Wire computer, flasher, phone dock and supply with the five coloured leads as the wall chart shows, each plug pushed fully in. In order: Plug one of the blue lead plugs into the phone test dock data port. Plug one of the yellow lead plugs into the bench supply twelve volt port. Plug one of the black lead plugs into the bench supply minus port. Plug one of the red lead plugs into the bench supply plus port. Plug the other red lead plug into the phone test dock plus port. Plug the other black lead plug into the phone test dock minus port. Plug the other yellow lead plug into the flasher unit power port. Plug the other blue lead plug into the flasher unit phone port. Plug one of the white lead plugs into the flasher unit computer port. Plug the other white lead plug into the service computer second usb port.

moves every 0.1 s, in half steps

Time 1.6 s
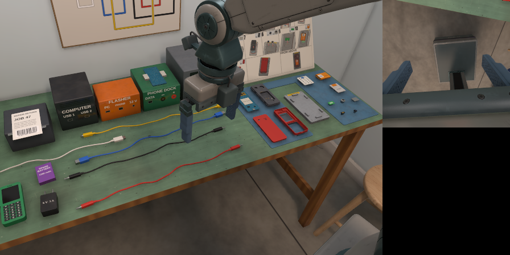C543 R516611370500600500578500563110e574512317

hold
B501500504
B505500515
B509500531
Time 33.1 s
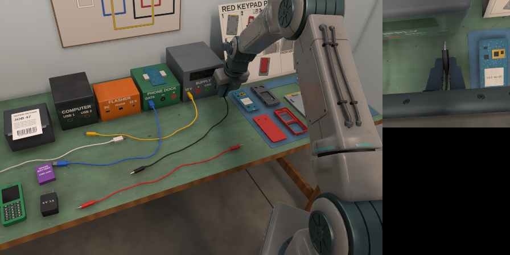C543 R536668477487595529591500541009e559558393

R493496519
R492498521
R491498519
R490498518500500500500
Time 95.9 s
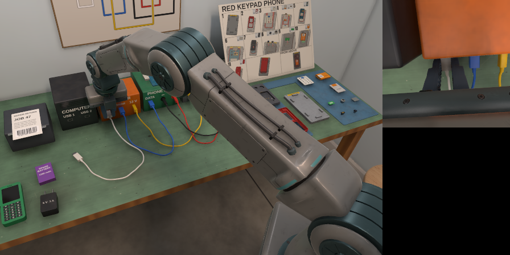C543 R443668442490597522591500542015e501573370

hold
R502502499499500498513
hold
hold
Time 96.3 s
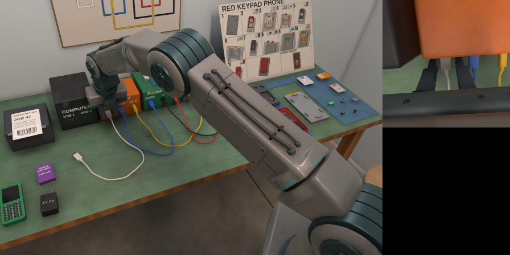C543 R443668442490597522591500542028e501573370

hold
R501496497
R502480495500496500500
R503460488501492502500
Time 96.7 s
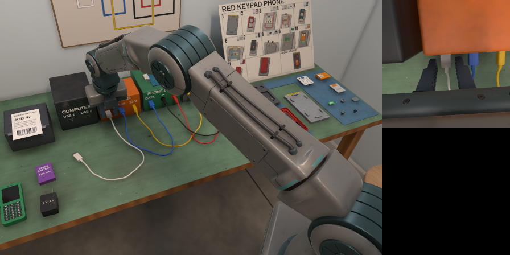C543 R443667441490597522590500543028e502572369

R506444469501488502500
R505444449500484500500
R503458426499480498500
R502476409499480498500
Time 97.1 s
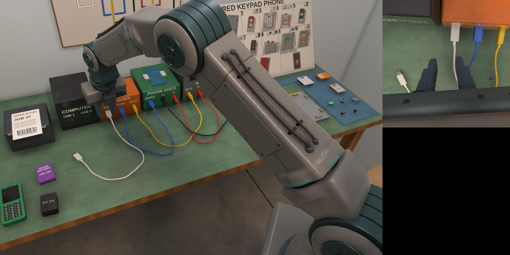C543 R444656428487597520583500555028e505557362

R499484402500480500500
R500486399500478500500
R501486401497478499500
R500488403497480499500
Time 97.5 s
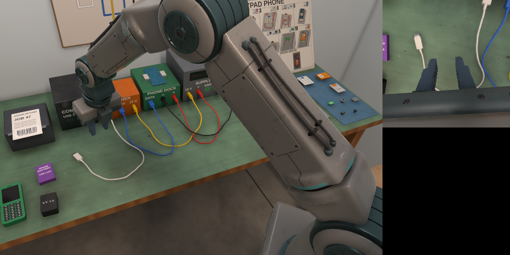C543 R444652406484597518574500568028e508545352

R500488414499480498500
R501490425500484500500
R501492445500488500500
R499496465500492500500
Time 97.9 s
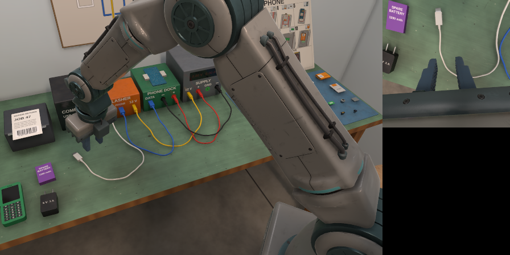C543 R444651391482597516565500576028e510538344

R500498485
hold
hold
R500500500
R498502501
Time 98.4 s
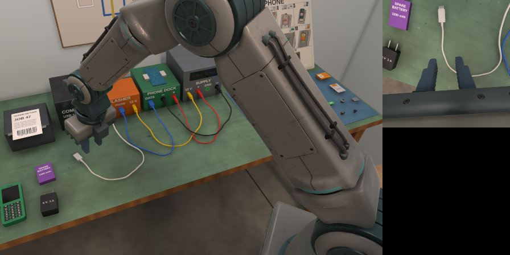C543 R444650390482597516565500576028e511537343

R489514509
R476528520500502500500
R461544531500504500500
R451554538500504500500
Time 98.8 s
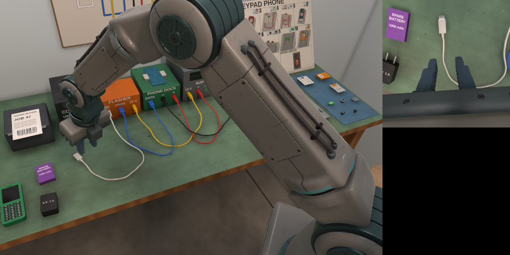C543 R438658395482597516566500575028e506543346

R451556538500504500500
R456548533500504500500
R468534526500504500500
R479522516
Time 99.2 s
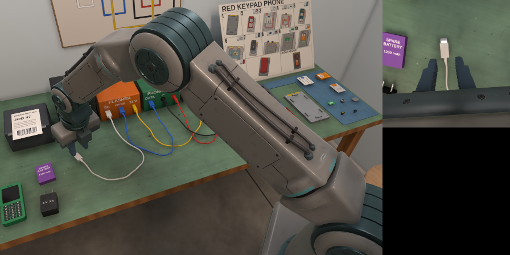C543 R429667402483597516569500573028e498557352

R490510507
R496504502
hold
hold
R498516501501500502500
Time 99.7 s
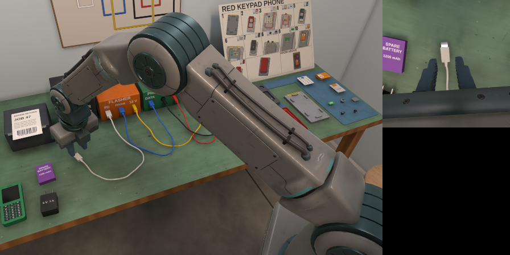C543 R429668402483597516569500573028e497559352

R499532503
R499536503
R498528501
R500520500
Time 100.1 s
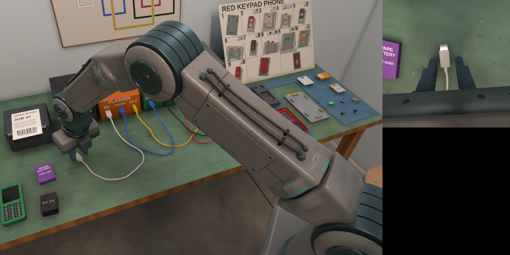C543 R428675403482597517569500573028e495563354

R500516500
R500510500
R500506500
hold
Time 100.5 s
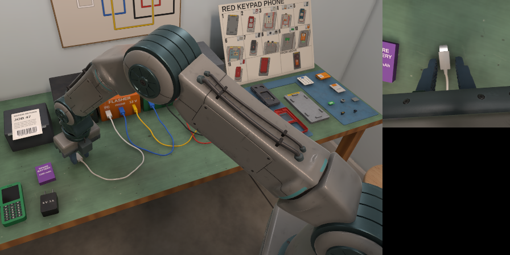C543 R428677403482597517569500573028e494565354

hold
R500504500500500500472
hold
hold
